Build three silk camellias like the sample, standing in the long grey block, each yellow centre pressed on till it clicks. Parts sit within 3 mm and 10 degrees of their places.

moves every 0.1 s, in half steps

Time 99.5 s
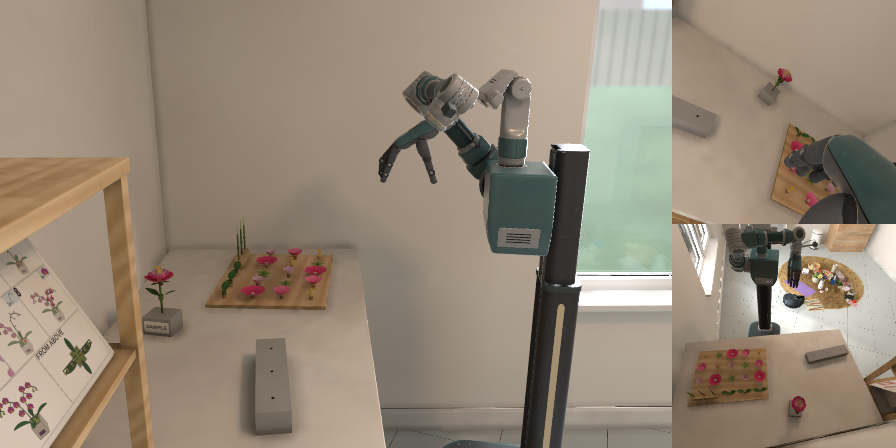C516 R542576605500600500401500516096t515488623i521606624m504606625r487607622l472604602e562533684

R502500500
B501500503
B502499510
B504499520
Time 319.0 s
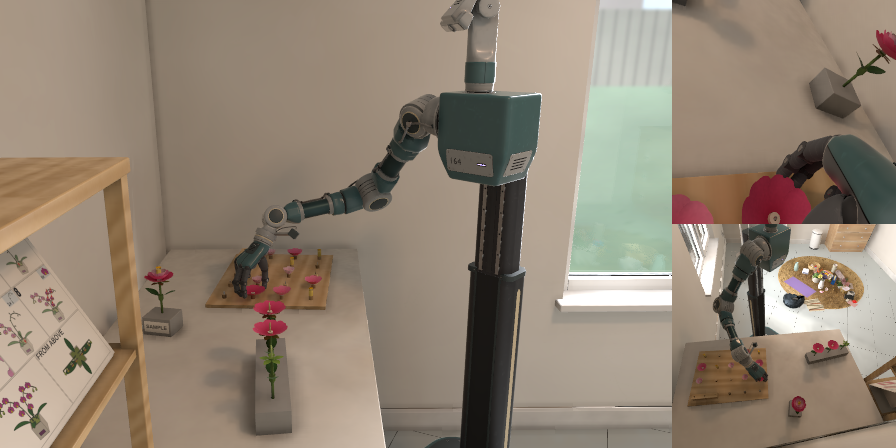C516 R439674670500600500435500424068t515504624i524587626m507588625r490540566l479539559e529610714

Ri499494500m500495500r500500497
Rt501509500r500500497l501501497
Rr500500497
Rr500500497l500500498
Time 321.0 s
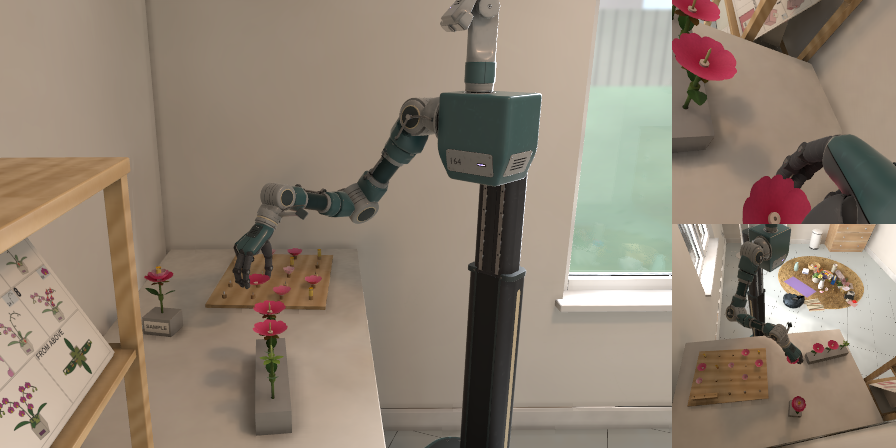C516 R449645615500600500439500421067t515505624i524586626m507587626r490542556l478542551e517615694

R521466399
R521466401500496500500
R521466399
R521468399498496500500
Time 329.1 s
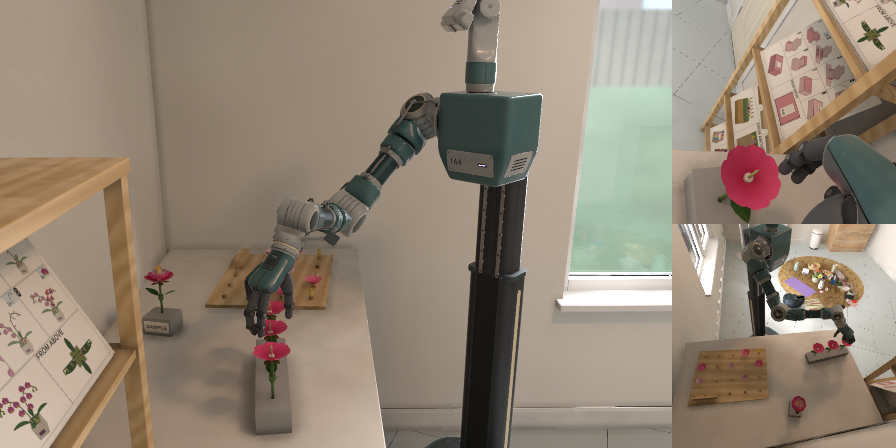C516 R469635537500600499442499418081t515499624i524595626m507595625r490541565l479540559e506606635

R502502611502516500500l500499501
R502502609502518498500
R502502611502520498500
R502500611502520500500
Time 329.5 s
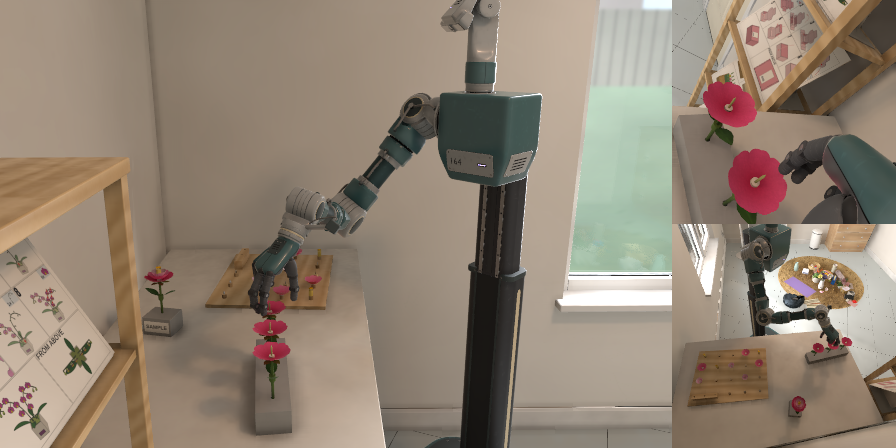C516 R468635561500600500432500427081t515499624i524595626m507595625r490540566l479539560e506612656

R502500611500522500500
R502502611500524498500
R500504610502524498500
R500504608502524500500
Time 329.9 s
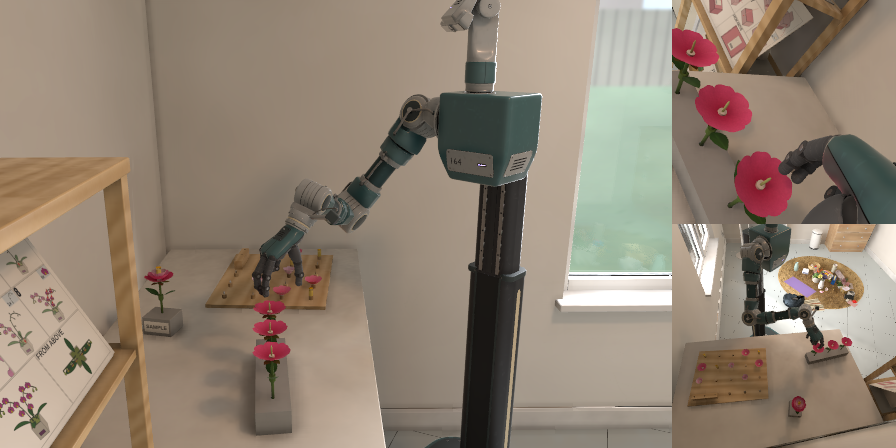C516 R468636585500600499420500440081t515499624i524595626m507595625r490540566l479539560e509615676

R500506608502524500500
R502510609502526500500
R500512608500526500500
R500514608500526500500
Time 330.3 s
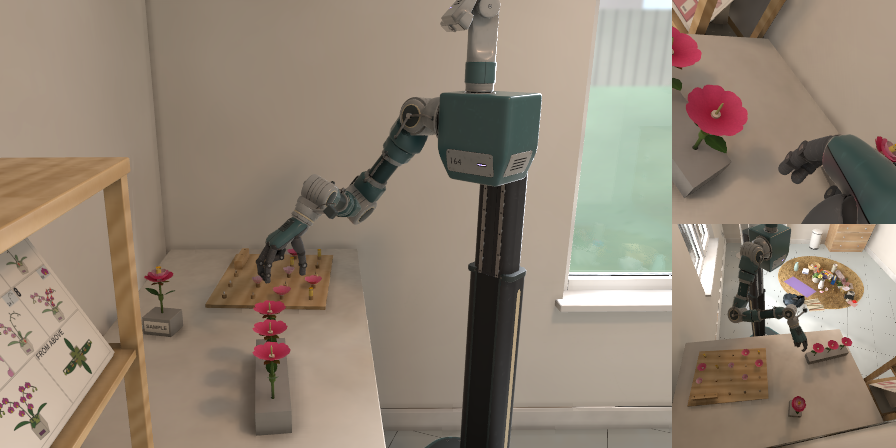C516 R467638609499600499410499456081t515499624i524595626m507595625r490540566l479539560e516614696

R500514608502528500500
R500516606502528500500
R501518604500528498500e549474577
R500518606500528500500
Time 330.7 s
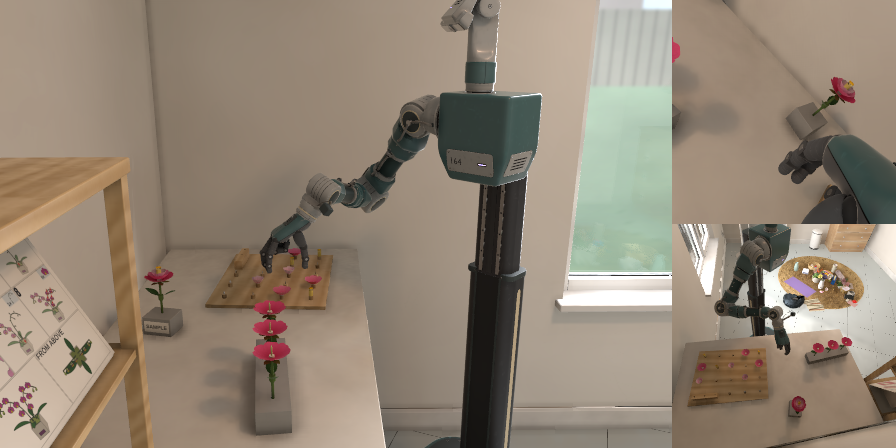C516 R467641633500600499403500476081t515499624i524595626m507595625r490540566l479539560e527609713

R500516606500528500500
R500516606502528500500
R500518606502528500500
R498518606502528500500
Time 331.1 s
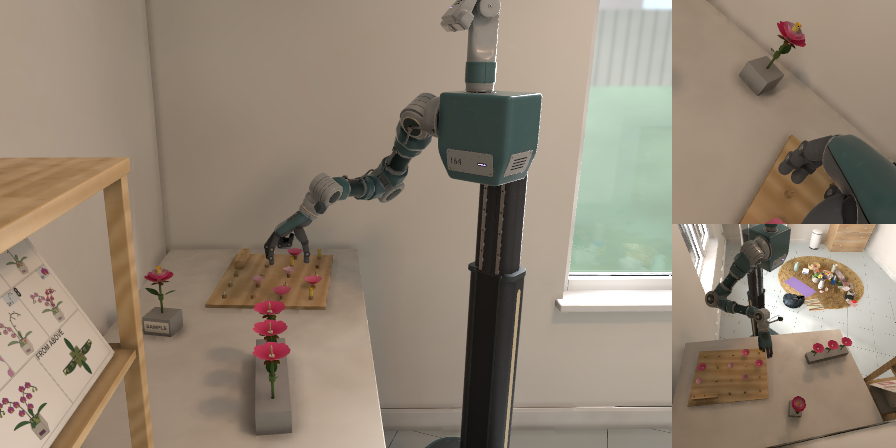C516 R466645657500600499400500496081t515499624i524595626m507595625r490540566l479539560e541605725

R498518606500528500500
R499518604500526500500e560480527
R499518604502526500500e554480525
R498518606502526500500e549484518
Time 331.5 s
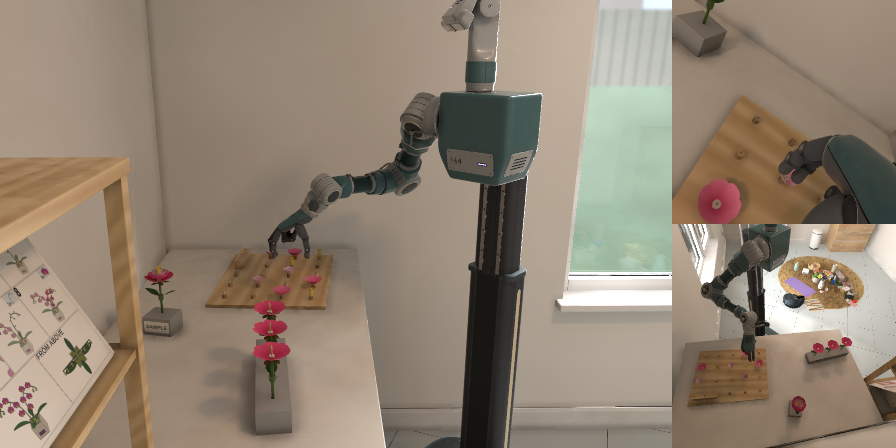C516 R466649681500600499401500517081t515499624i524595626m507595625r490540566l479539560e554601731

R496516606500524500500e547486514
R496516606500524502500e539486510
R498518606502524500500e533488509
R498518606502524500500e525488508
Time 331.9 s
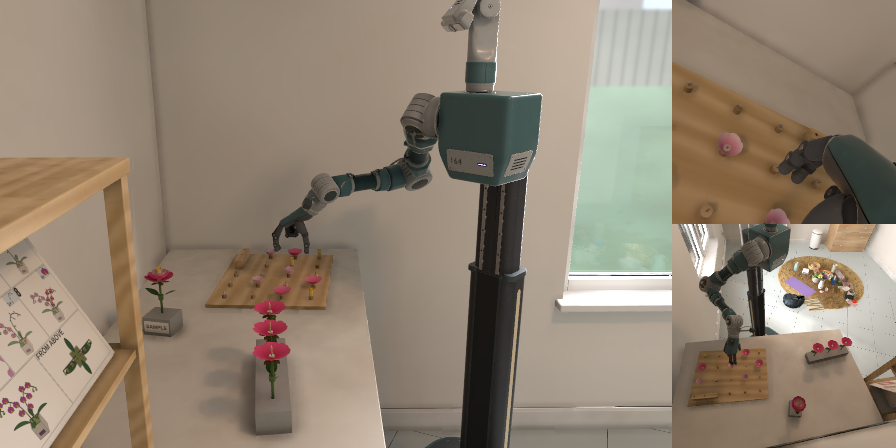C516 R465653705500600499406500535081t515499624i524595626m507595625r490540566l479539560e563598733

R497518604500522500500
R496516606502520500500
R496516606502520502500
R498516606502518502500
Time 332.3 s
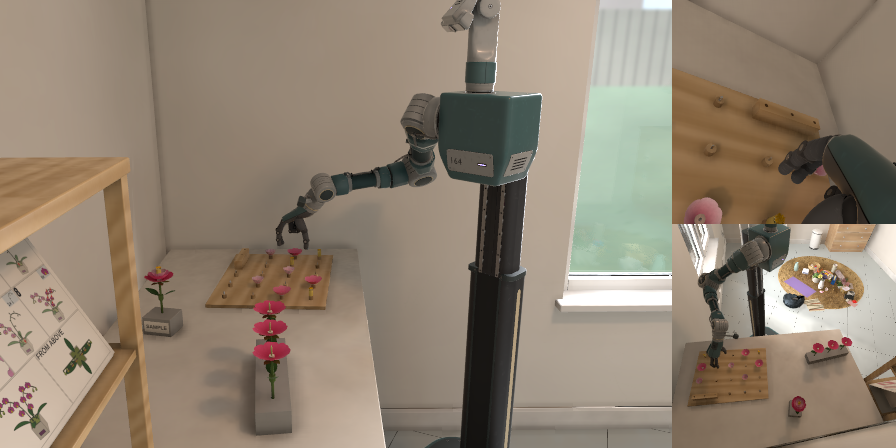C516 R465657728500600499413500549081t515499624i524595626m507595625r490540566l479539560e567596735

R498516606502516500500
R497518602500516500500
R495522596500514500500
R497526576502508500500
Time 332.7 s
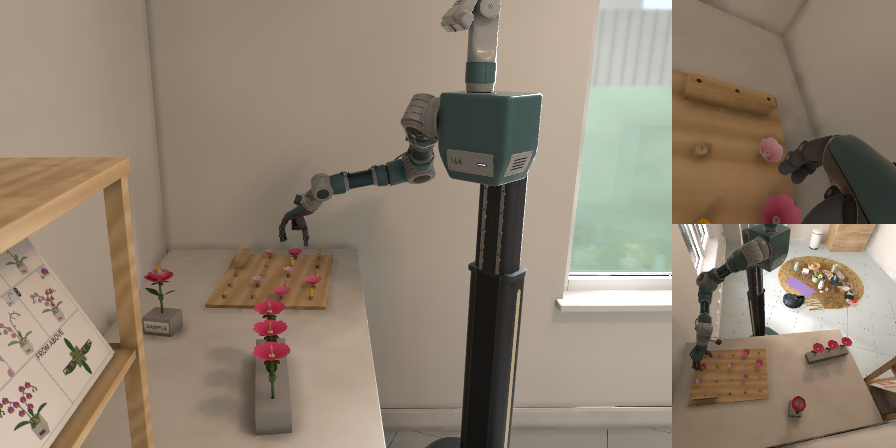C516 R464662751500600499419500559081t515499624i524595626m507595625r490540566l479539560e566594736

R498530542502504500500
R501528514
R500512502
R500502498
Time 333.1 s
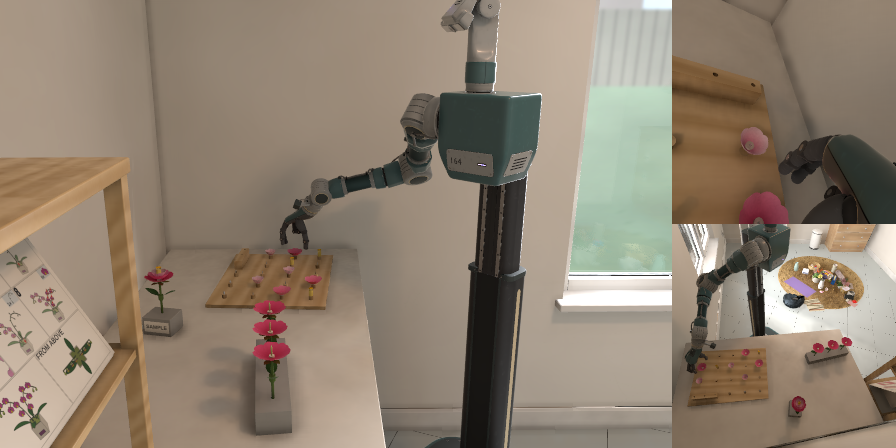C516 R464667758500600499420500560081t515499624i524595626m507595625r490540566l479539560e564595736

hold
hold
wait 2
R499498494
R497498494
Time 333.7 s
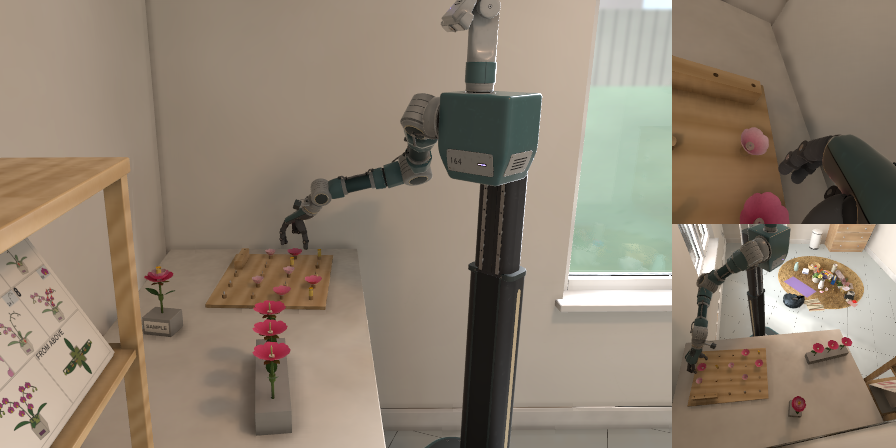C516 R464667757500600500420500560081t515499624i524595626m507595625r490540566l479539560e564595735

hold
hold
hold
R500506498t500506500i500495500m500495500
R502512498t500511500i500490500m500489500
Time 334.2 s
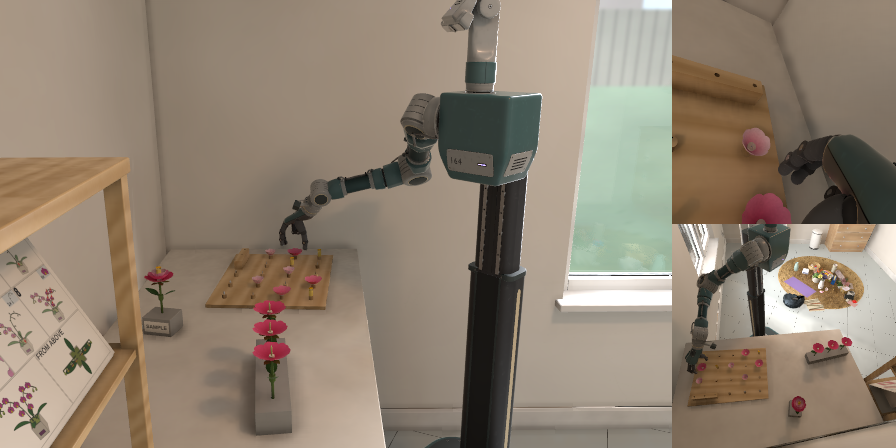C516 R464668757500600500420500560075t515502624i524592626m507592625r490540566l479539560e563595735

R502512498t500508500i500494500m500493500
R502512498t500505500m500498500l500501499
R502514498t500501500i500499500m500498500l500501500
R502514498t500501500i500499500m500499500
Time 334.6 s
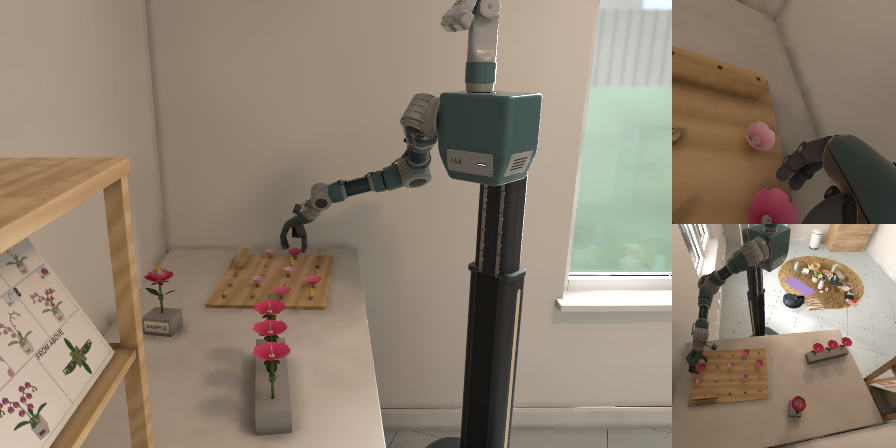C516 R464671757500600500420500560063t515508624i524587626m507586625r490540566l478539559e563597734

R500512498t500506500i500497500m500496500r500500499l501500499
R500512498t500502500i500496500r500500501l501500500
Rt500504500i500498500r500499500
Rt500499500i500499500r500500501
